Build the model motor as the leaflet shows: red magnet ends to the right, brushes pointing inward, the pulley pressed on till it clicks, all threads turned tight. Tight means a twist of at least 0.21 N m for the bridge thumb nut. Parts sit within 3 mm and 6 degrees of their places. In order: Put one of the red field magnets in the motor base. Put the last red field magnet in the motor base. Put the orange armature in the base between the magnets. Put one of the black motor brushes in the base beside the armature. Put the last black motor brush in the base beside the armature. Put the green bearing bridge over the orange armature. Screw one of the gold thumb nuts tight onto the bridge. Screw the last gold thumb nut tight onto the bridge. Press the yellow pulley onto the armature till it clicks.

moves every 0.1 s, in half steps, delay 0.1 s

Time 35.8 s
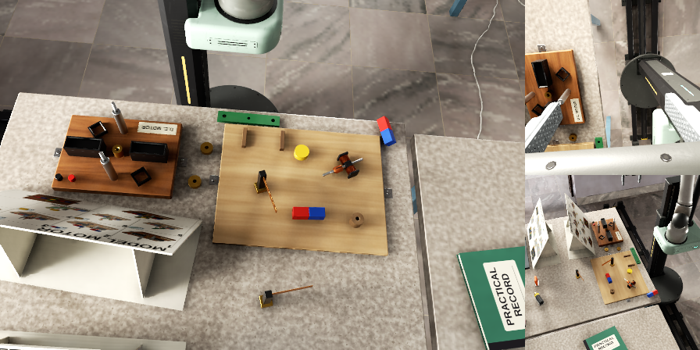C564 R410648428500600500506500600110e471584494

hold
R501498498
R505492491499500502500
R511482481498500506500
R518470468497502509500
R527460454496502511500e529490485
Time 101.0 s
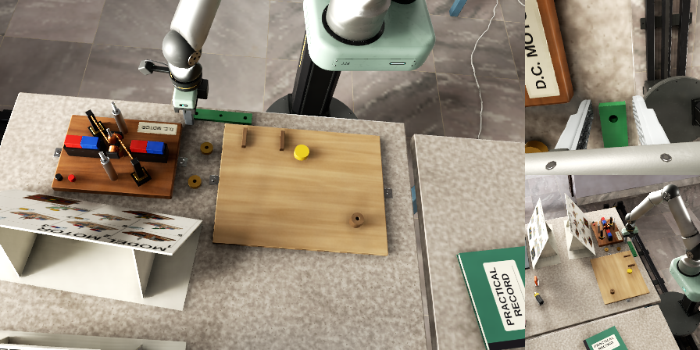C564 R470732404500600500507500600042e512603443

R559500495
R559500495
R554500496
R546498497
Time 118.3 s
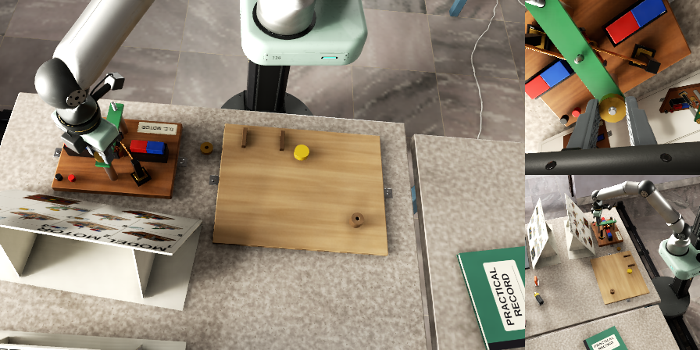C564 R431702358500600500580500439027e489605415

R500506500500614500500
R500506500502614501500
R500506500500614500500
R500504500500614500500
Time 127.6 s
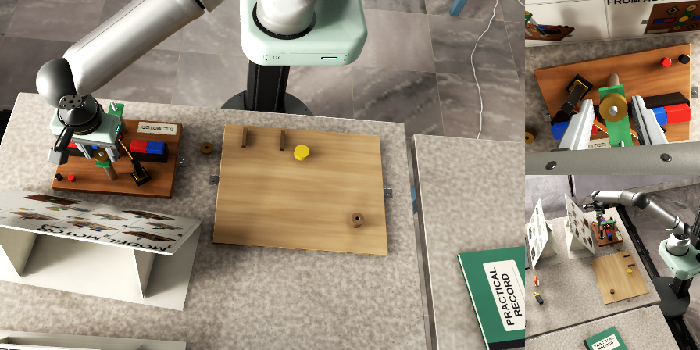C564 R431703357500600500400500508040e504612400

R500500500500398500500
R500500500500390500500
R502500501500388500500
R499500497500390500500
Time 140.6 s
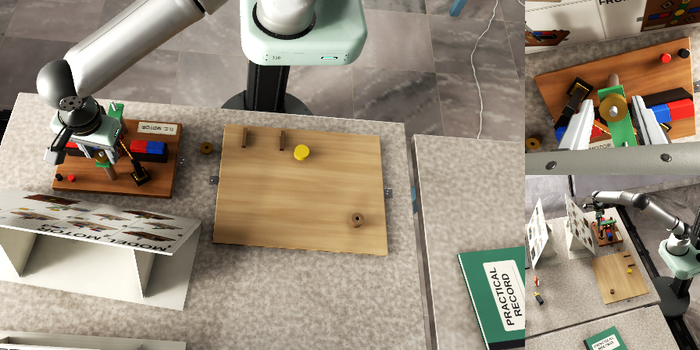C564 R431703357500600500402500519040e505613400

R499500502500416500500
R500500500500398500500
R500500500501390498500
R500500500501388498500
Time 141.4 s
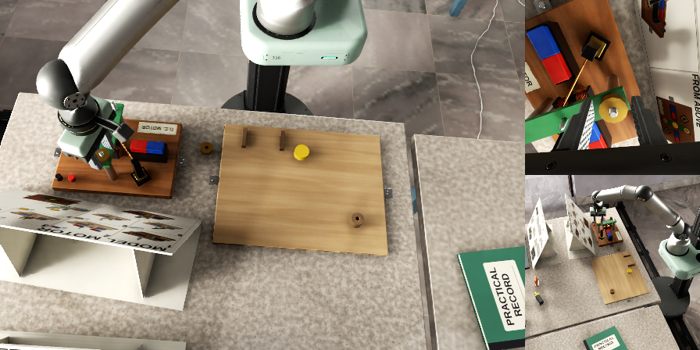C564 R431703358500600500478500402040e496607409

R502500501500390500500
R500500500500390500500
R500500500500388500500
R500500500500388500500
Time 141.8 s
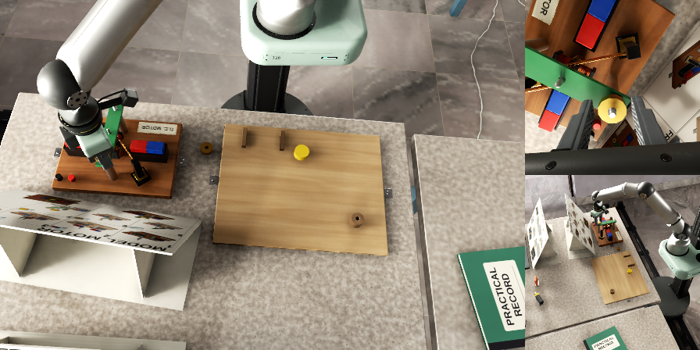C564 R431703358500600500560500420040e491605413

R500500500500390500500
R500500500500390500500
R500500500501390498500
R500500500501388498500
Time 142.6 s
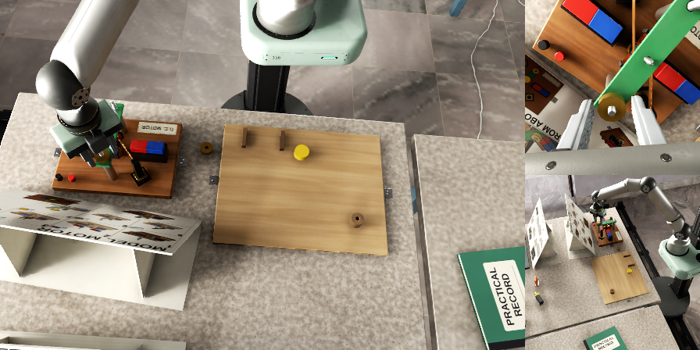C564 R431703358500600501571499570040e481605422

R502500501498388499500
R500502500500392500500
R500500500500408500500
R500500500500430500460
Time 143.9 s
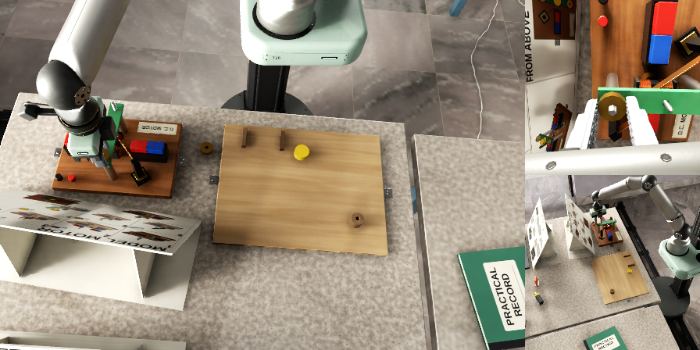C564 R431703357500600500503500600029e475606427

R499500502500614500500
R499500502500616500500
R499500502502614501500
R501500503502614501500
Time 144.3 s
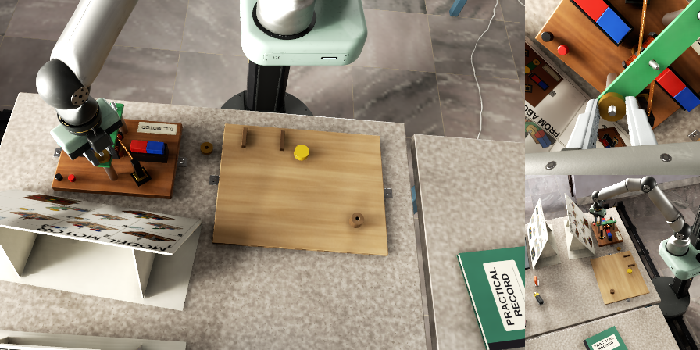C564 R431703357500600499578500562027e480605423

R501500503502614501500
R501500503503614499500
R501500503501616498500
R501500503500616500500
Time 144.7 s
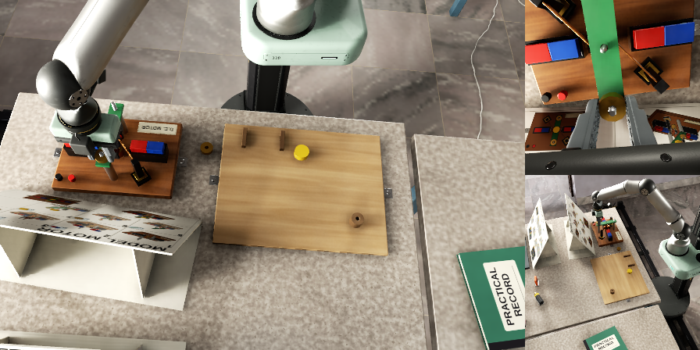C564 R431703357500600500598500479027e485605418

R502500501503614499500
R502500501501614498500
R502500501500614500500
R502500501500610500500
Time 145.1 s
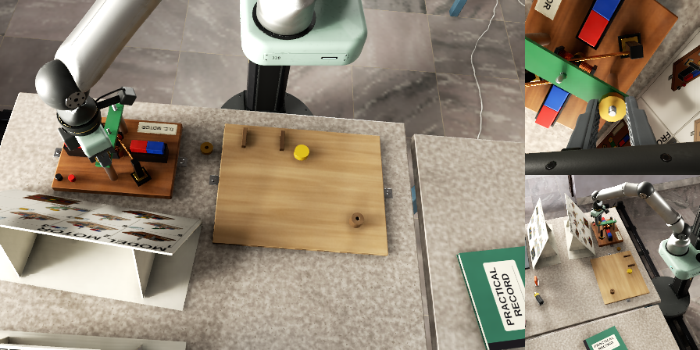C564 R431703357500600500546500411027e491606413

R502500501500582500500
R502500501500552500500
R502500501500540500500
R502500501500538500500
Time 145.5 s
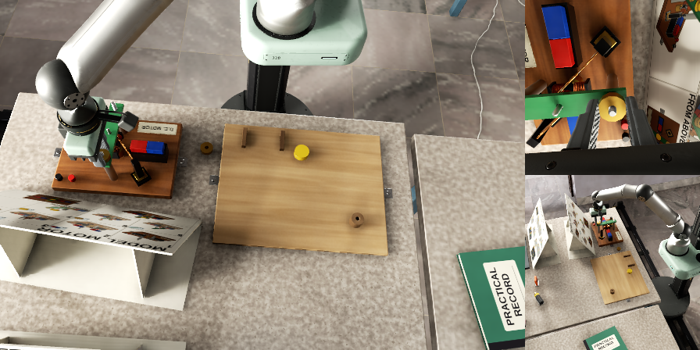C564 R431703358500600500491500400027e494607410

R502500501500538500500
R502500501500540500500
R502500501500550500500
R502500501500558500500
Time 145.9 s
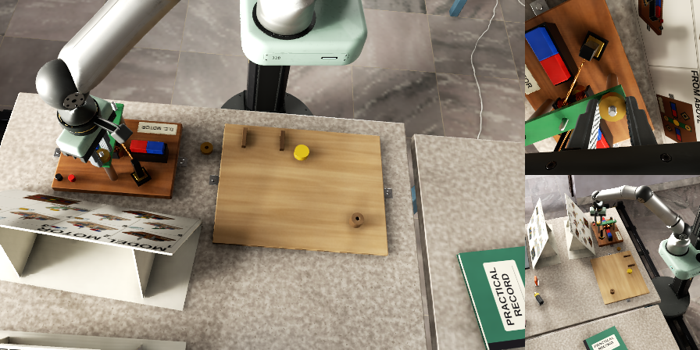C564 R431703358500600500460500408027e496607408

R502500501500548500500
R502500501500530500500
R502500501500522500500
R502500501500522500500
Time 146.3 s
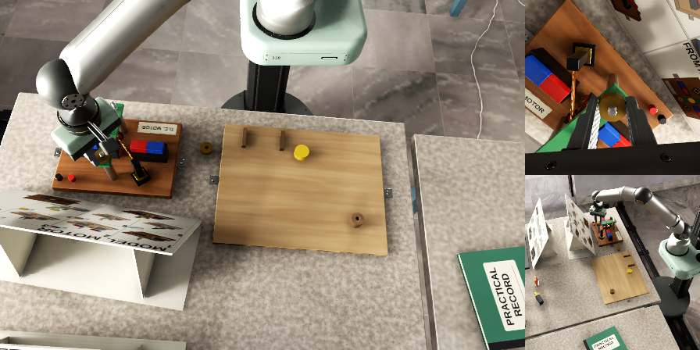C564 R431703358500600500433500426027e498608406

R502500501500522500500
R502500501500520500500
R502500501500516500500
R502500501500510500500
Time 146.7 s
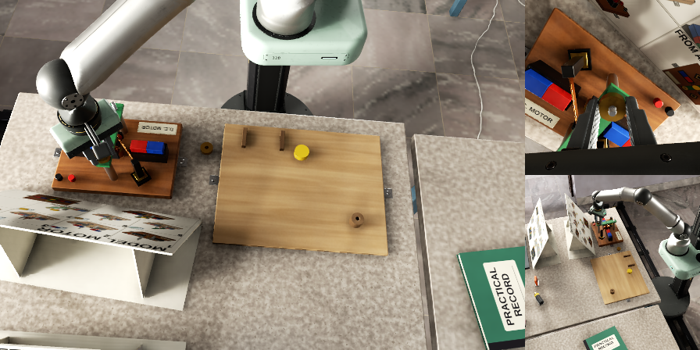C564 R431703358500600500422500438027e499609405

R502500501500506500500
R502500501500506500500
R502500501500506500500
R502500501500506500500
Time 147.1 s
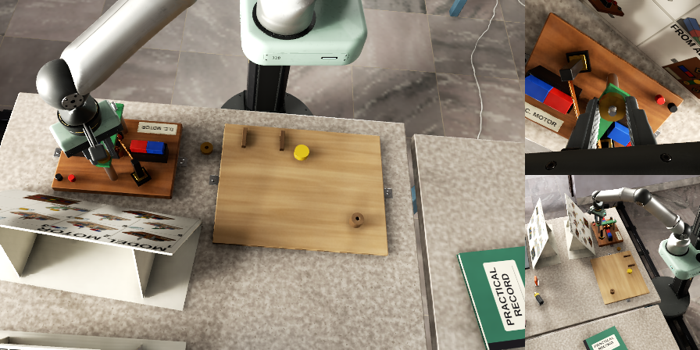C564 R431703358500600500418500443027e500609405

R502500501501512498500
R502500501501520498500
R502500501500522500500
R502500501500522500500
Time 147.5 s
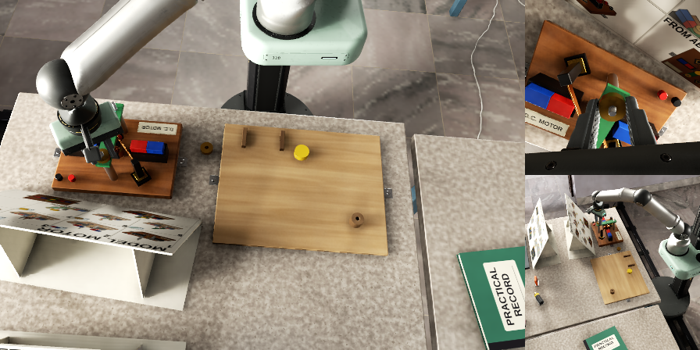C564 R431703358500600500411500454027e500610404

R502500501501522498500
R502500501501522498500
R502500501500522500500
R502500501500520500500
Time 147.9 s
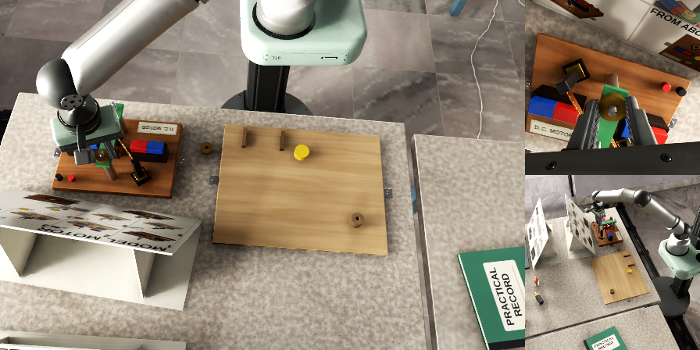C564 R431703358500600500405500469027e501610403

R502500501501516498500
R502500501501510498500
R502500501500508500500
R502500501500508500500
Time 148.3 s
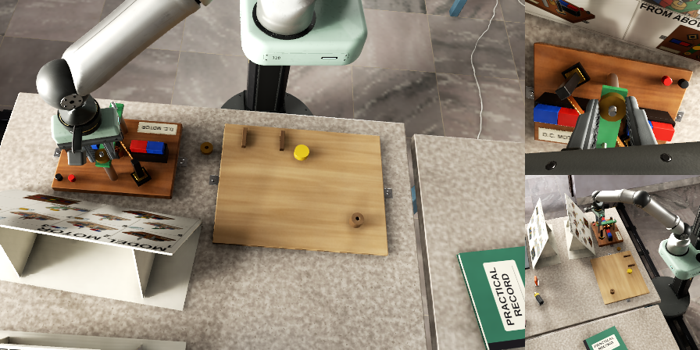C564 R431703358500600500402500480027e502611403

R502500501501508498500
R502500501501508498500
R502500501500508500500
R500500500500500500500
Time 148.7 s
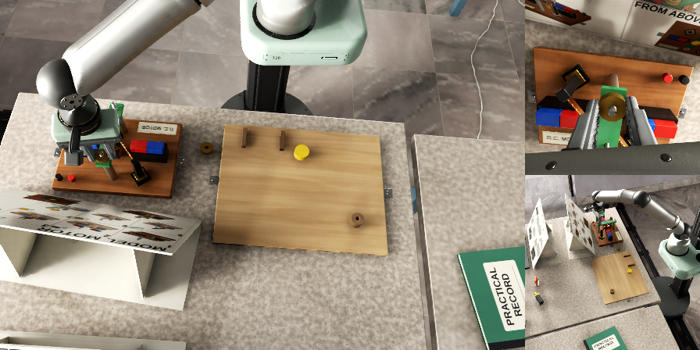C564 R431703358500600500401500485027e502611402

hold
hold
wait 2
R500500500500500500500
R500500500500508500500
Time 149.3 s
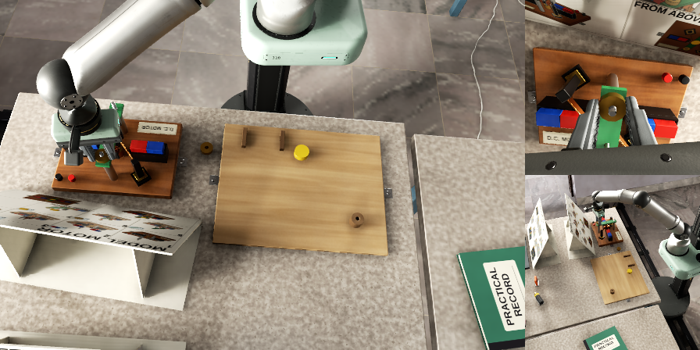C564 R431703358500600500401500485027e502611402

R500500500500514500500
R500500500500516500500
R500500500500514500500
R500500500500510500500
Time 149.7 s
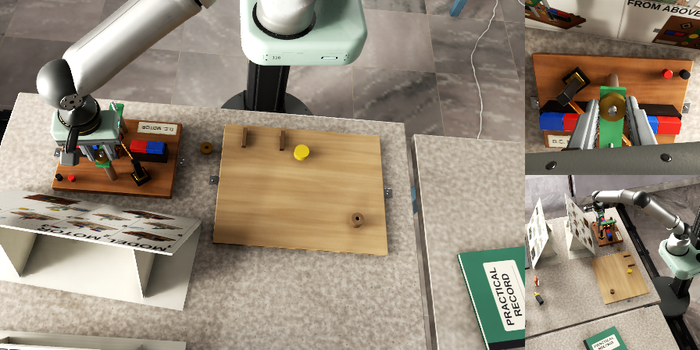C564 R431703358500600500400500493027e503611402

hold
hold
R500500500500502500516
hold
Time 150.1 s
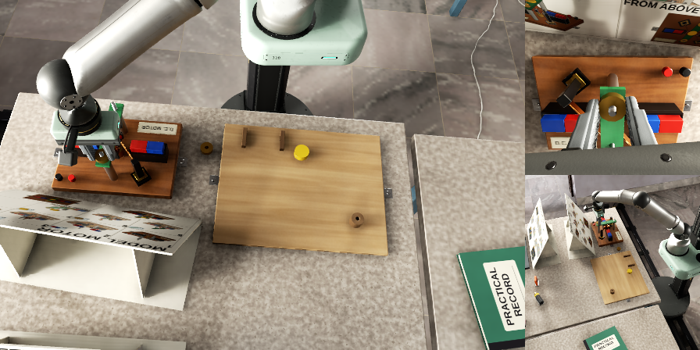C564 R431703358500600500400500496030e503611401

hold
hold
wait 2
R500472500
R502446501500494500512
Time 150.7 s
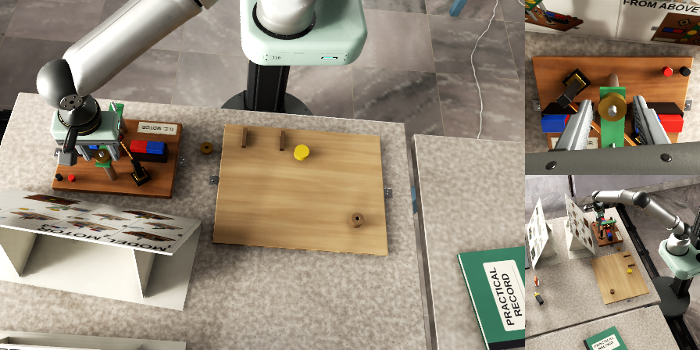C564 R431703358500600500400500497043e503611401

R511442506500468500500
R520454509500438500500
R528476512500422500500
R530500512500414500500
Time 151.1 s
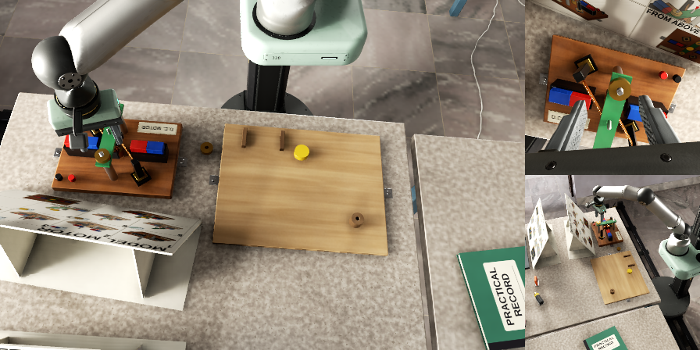C564 R434691359500600499406499465055e505605407

R530512512502410501500
R529512514502410501500
R530512512500412500500
R530514512501412498500
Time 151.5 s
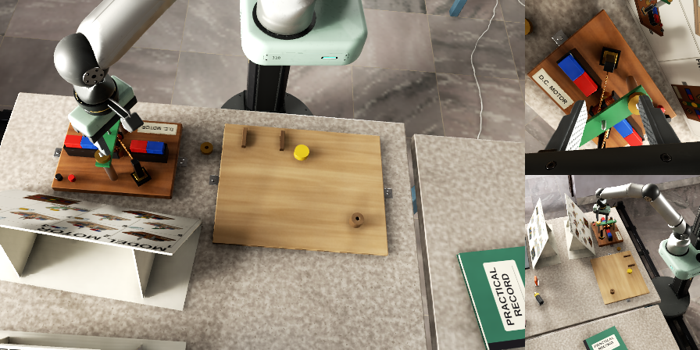C564 R441694362499600500450499413055e506599414

R527512514500410500500
R528512512500410500500
R530512512500412500500
R530512512500410500500
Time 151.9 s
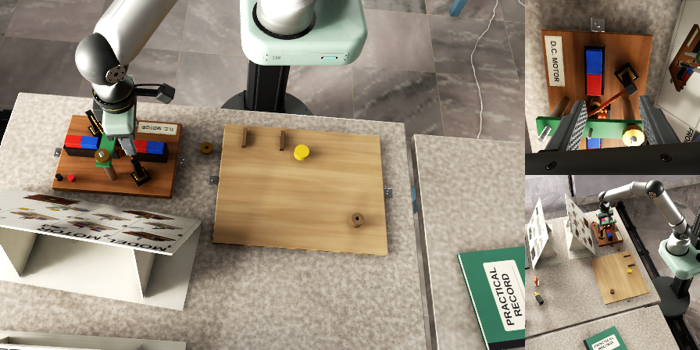C564 R447697365500600500517500401055e505595420

R529512514500410500500
R530512512502412501500
R530512512502412501500
R530512512500410500500
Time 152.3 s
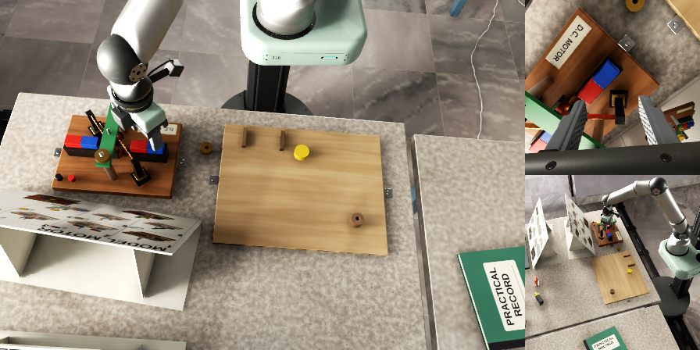C564 R454699367499600500576500435055e504592425

R530512512500410500500
R530512512500412500500
R530512512500412500500
R530512512500410500500
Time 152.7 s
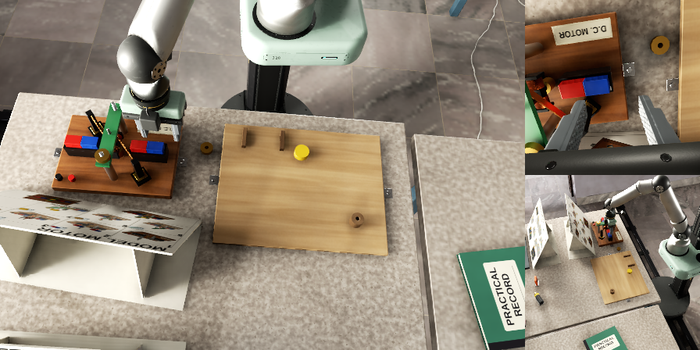C564 R460702370500600499600500498055e503590430

R530512512502410501500
R529512514502412501500
R530512512500412500500
R530512512500410500500
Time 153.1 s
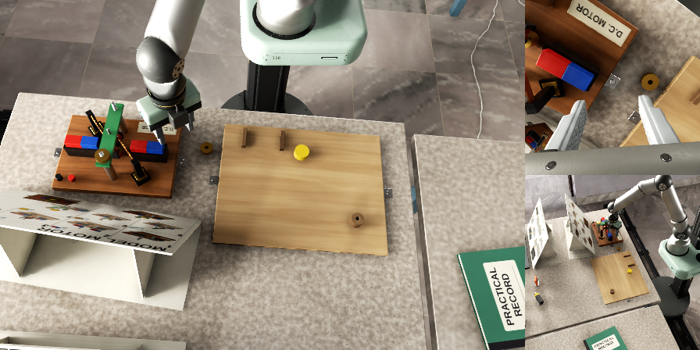C564 R467705373499600500578501562055e503589433

R530512512500410500500
R529512514501410498500
R529512514500412500500
R530512512500412500500
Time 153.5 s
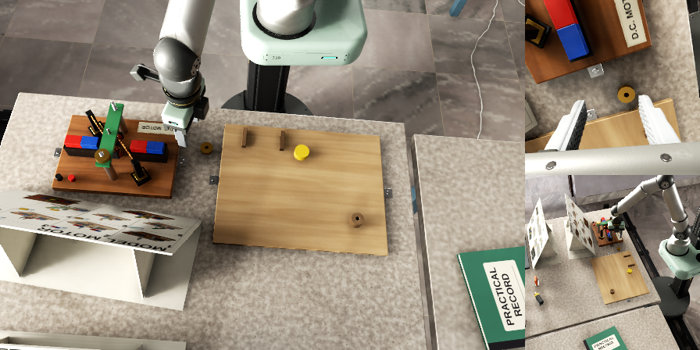C564 R473708376500600500520500598055e502588437

R530512512500412500500
R526514511500418500500
R518520508500442500500
R511524504500466500500
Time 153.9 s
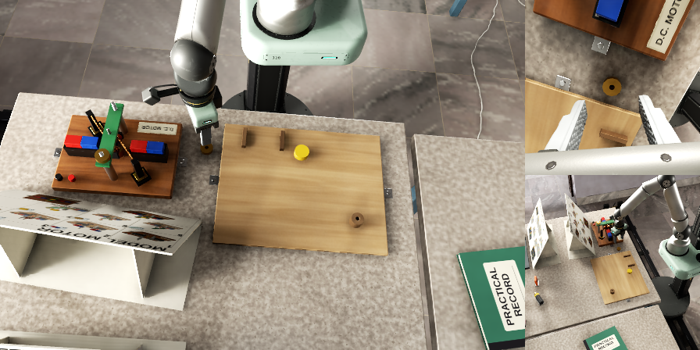C564 R480711379500600500458500591055e501587439

R506516502500484500500
hold
R500500500
hold
R500504500
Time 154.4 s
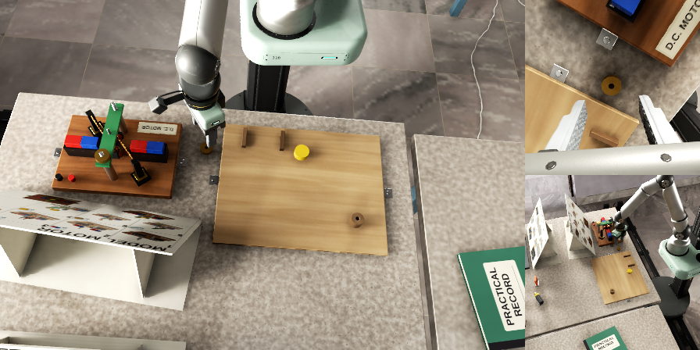C564 R481713379500600500449500586055e499588438

R500520500500502500500
R501536498
R501544496501502498500
R501546498
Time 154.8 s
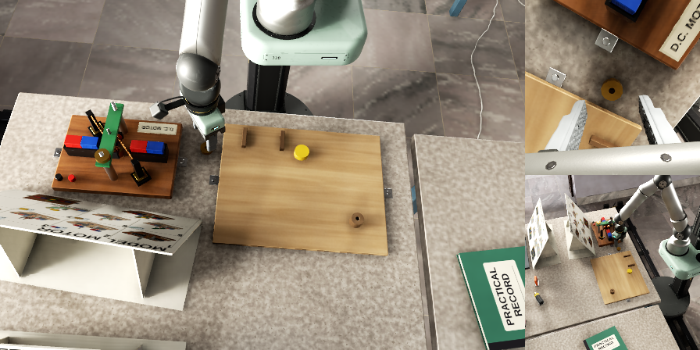C564 R481719379500600500450500586055e497590435

R500542500500502500500
R502538501
R500532500
R498528499
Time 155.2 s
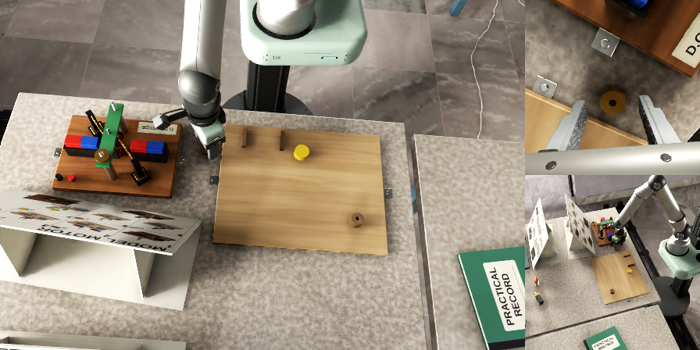C564 R481728379501600500450500587055e494594429

R500516500
hold
hold
hold
R500500500500500500460
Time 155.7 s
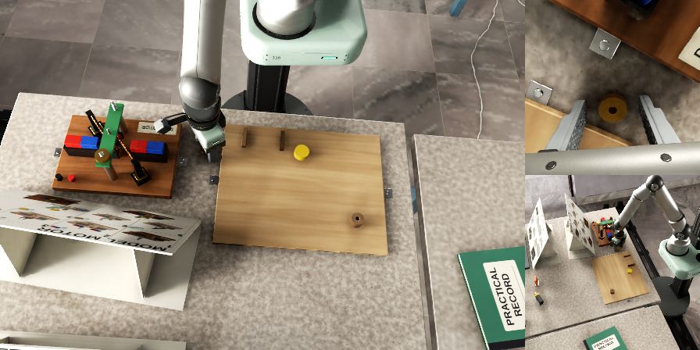C564 R481731379500600500450500587055e492596426

R500500500500500500460
R500500500500500500460
R500500500500500500472
hold
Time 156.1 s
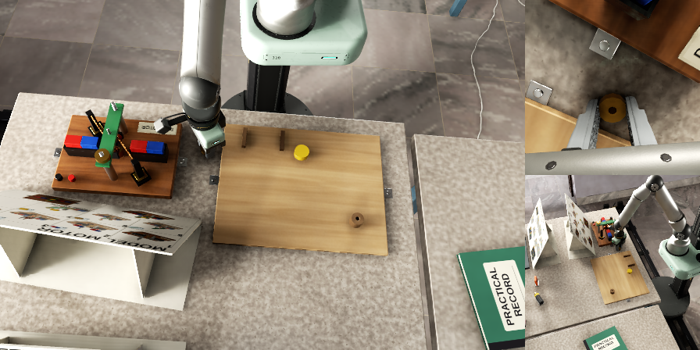C564 R481731379500600500450500587027e492596426

hold
R500478500
R496452501
R477430505500504500500
R455420508500510500500
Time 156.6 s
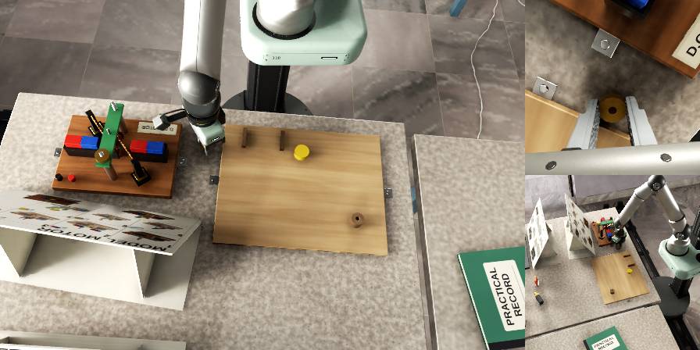C564 R480726379500600500450500587027e494593430

R432424512500514500500
R414436517500516500500
R405442518500518500500
R405442518500518500500
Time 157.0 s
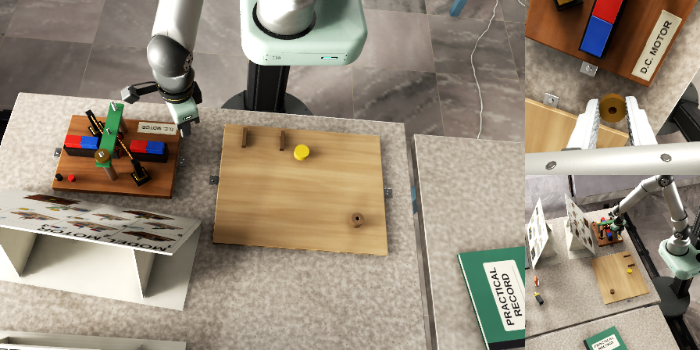C564 R466709382500600500459500591027e495588441

R406444516500518500500
R406446516500518500500
R407448516500518500500
R416458517500516500500
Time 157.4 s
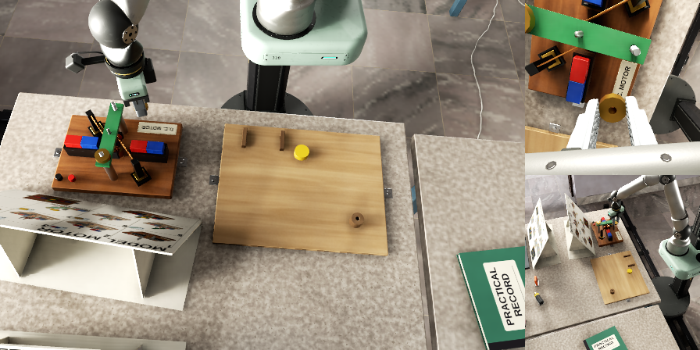C564 R445697385500600499473501596027e492588445

R445494511500510500500
R478524503
R496522501
R500508500
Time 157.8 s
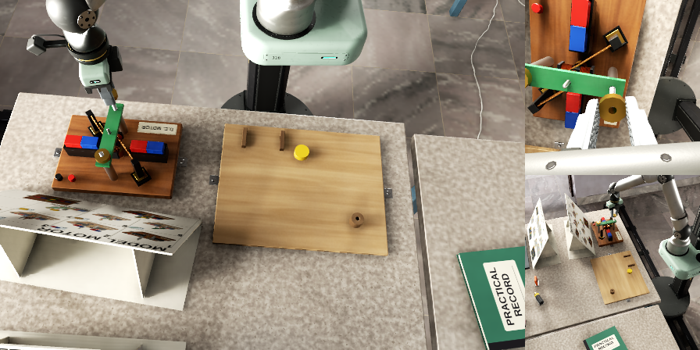C564 R433694388501600499480501598027e486591445

hold
hold
hold
R501504498502500501500
R501510498
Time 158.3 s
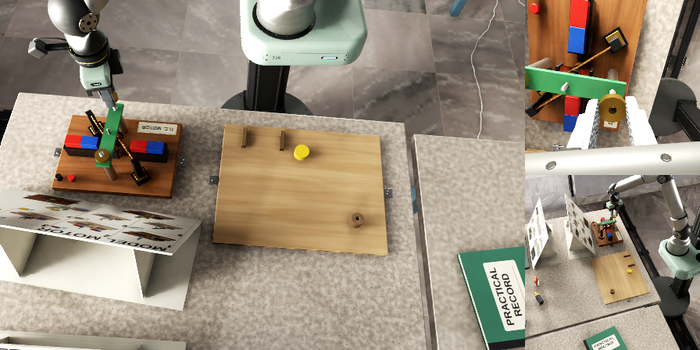C564 R433695388501600499480501598027e486591445

R501512498
R500510500
R500510500
R500510500
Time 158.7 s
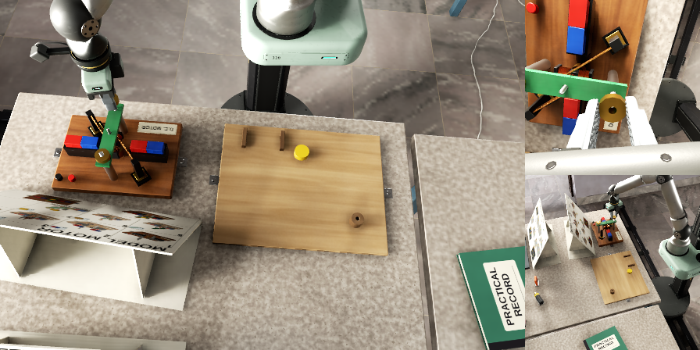C564 R433698387500600500480500598027e485592444

R500512500
R500512500
R500510500
R500510500
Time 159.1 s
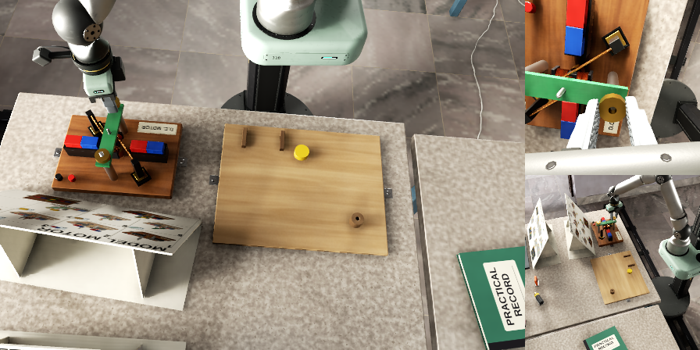C564 R433700387500600500480500598027e484592443

R500510500
R500510500
R500508500
hold
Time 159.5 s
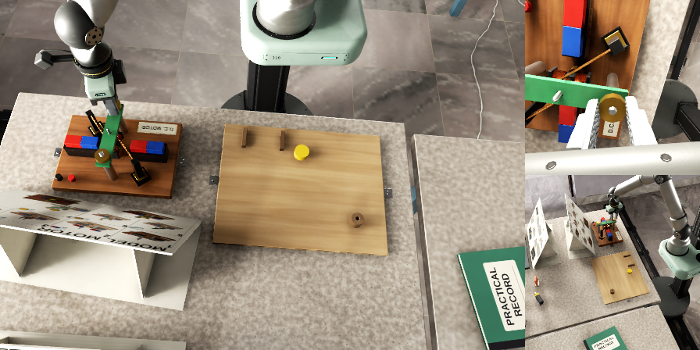C564 R433702387500600500480500598027e483593442

hold
R500506500500530500500
R500506500500562500500
R500506500500586500500
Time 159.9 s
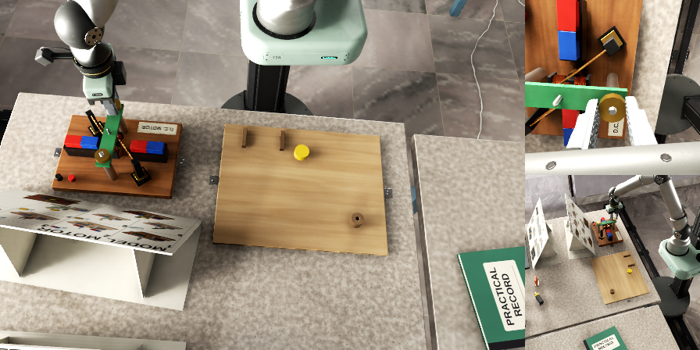C564 R433702387500600500496500600027e484593442

R501506498500598500500
R501506498500580500500
R501506498500554500500
R501506498500542500500
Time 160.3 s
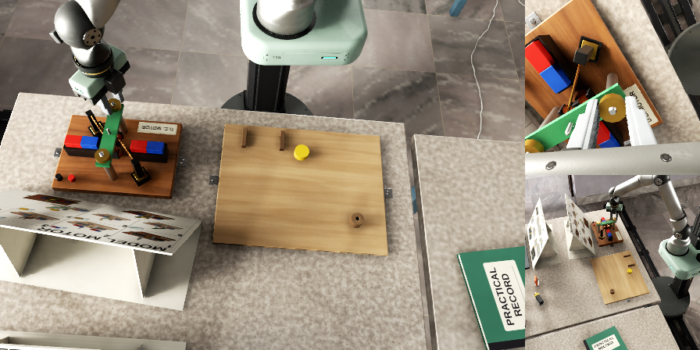C564 R433702388500600500554500584027e487593439

R501506498500540500500
R501506498500538500500
R501506498500542500500
R501506498500570500500
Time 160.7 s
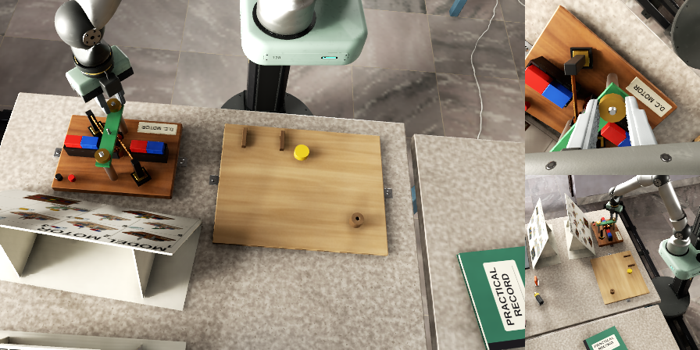C564 R433702388500600500577500564027e488593437

R501506498500594500500
R501506498500580500500
R501506498498554499500
R501506498498540499500
